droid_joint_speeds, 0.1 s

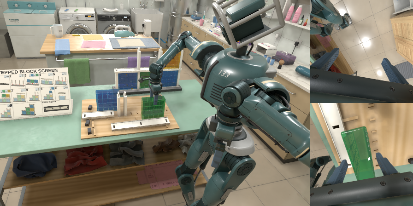R joints 65 95 -94 130 -108 67 36, 266 -385 146, 0 0 -100, 4 -100 0, 72. L joints 124 88 -94 144 -65 106 -156, 238 302 373, 0 -1 -100, 57 82 -1, 110. Torso joints 480. Base. Camera 588 738 855, -24 -81 -53, -97 24 7

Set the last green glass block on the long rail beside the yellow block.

[-0.14, -0.14, -0.10, -0.14, -0.16, -0.18, 0.07, 0.34, 0.00, 0.00, 0.00, 0.00, 0.00, 0.00, 0.00, 0.00, 0.000, 0.000, 0.000, 0.00]
